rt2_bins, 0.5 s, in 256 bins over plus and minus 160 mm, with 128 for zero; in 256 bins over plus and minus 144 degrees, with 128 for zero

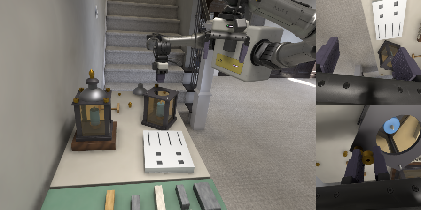R 453 -113 240, -1 0 -100, 21 98 -1, 20. L 498 383 483, 0 0 -100, 77 -64 0, 94. Base. Camera 950 861 603, -41 -81 -43, -90 42 7

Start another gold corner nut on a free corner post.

0 199 162 138 128 128 168 224 128 128 128 128 128 128 0 128 128 128
